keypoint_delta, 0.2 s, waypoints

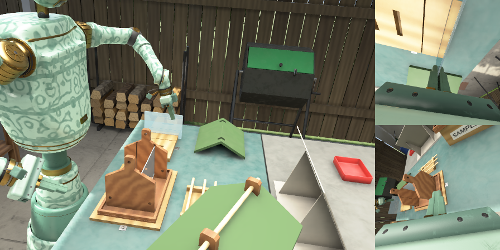R -312 553 701, 79 54 29, -5 54 -84, 0. L -31 636 1415, 31 95 -6, 14 1 99, 2. Base. Camera 1608, 3 43 90, 100 -6 0

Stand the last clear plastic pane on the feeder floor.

R499500499 L500485499499500498501500506 B500500500
